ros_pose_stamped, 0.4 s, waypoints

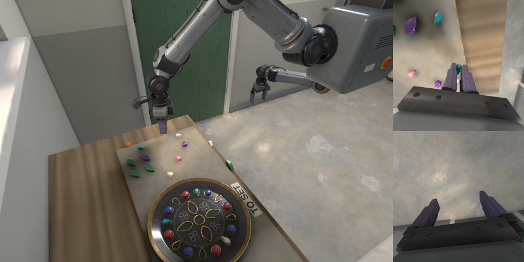R 529 -81 577, 0 0 -100, 0 100 0, 94. L 213 713 840, 0 1 -100, 92 -40 0, 13. Base. Camera -474 922 1410, 68 -36 -64, -47 -88 -1
right_pose: {position: {x: 0.5293, y: -0.0811, z: 0.5773}, orientation: {x: 0.000, y: 1.000, z: 0.000, w: 0.000}}
right_gripper: {position: 0.0940}
left_pose: {position: {x: 0.2127, y: 0.7131, z: 0.8405}, orientation: {x: -0.835, y: -0.550, z: -0.004, w: 0.001}}
left_gripper: {position: 0.0130}
base: {forward: 0.0000, left: 0.0000, turn_left: 0.000}

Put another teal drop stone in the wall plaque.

right_pose: {position: {x: 0.5285, y: -0.0811, z: 0.5770}, orientation: {x: 0.000, y: 1.000, z: 0.000, w: 0.000}}
left_pose: {position: {x: 0.0850, y: 0.7358, z: 0.8493}, orientation: {x: -0.701, y: -0.713, z: -0.002, w: 0.000}}
left_gripper: {position: 0.0106}
